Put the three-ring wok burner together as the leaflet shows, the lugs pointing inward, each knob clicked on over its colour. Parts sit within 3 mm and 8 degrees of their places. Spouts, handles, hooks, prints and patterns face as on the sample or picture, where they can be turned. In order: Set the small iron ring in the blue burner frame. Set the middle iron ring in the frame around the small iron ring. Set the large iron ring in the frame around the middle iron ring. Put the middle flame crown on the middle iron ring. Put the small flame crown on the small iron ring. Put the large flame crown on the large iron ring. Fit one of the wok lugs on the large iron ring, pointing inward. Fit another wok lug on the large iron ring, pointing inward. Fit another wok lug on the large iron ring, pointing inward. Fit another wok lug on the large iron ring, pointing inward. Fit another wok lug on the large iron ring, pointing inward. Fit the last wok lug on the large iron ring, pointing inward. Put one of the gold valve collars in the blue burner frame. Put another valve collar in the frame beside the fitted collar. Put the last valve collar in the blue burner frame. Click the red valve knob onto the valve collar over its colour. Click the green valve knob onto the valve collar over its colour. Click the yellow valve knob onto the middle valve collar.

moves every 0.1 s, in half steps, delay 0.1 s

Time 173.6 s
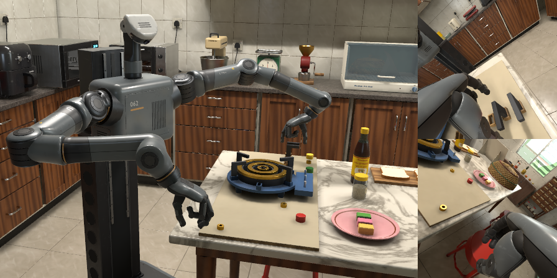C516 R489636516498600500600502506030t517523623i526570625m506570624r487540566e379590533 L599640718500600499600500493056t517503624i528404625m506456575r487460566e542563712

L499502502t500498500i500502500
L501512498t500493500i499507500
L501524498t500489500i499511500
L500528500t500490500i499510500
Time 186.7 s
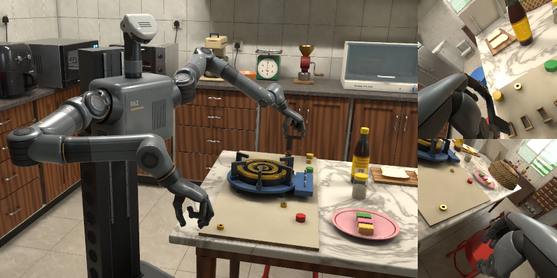C516 R489636516498600500600502506030t517523623i526570625m506570624r487540566e379590533 L601636730500600499401500511031t515486624i526421625m506455564r486458557e495555750

L457472429500548500500t508465491e470516511
L454482424500552500500
L454490424499554502500
L452494423499554502500
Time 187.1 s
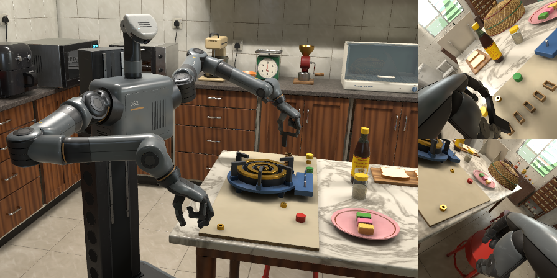C516 R489636516498600500600502506030t517523623i526570625m506570624r487540566e379590533 L592630715501600499410501543031t516486624i526421625m506455564r486457557e488557752

L452496423499552502500
L452496423499552502500t506464490e503522505
L454494422499554502500
L454494422498554501500
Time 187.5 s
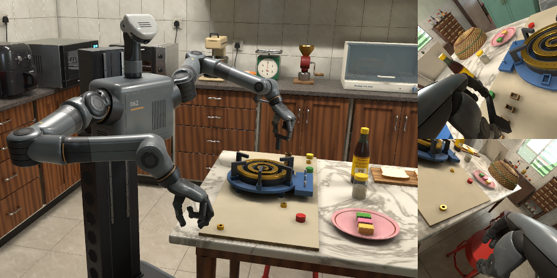C516 R489636516498600500600502506030t517523623i526570625m506570624r487540566e379590533 L582629699500600500433500575032t517486624i526421625m506455564r486457557e488561753

L454496424500552500500
L452496423500552500500
L452494423499552502500
L453496426499552502500e542510490
